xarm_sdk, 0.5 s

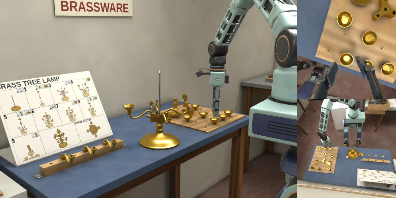R 452 -341 66, 0 0 -100, 51 -86 0, 60. Base. Camera -206 958 460, 61 -76 -23, -78 -63 -1
arm.set_servo_cartesian([451.7, -340.9, 66.2, -179.8, 0.1, 31.0])
arm.set_gripper_position(371)
base.move(0.0, 0.0, 0.0)

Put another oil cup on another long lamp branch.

arm.set_servo_cartesian([453.2, -340.0, 36.5, -179.9, 0.2, 31.0])
base.move(0.1, -0.2, 0.0)
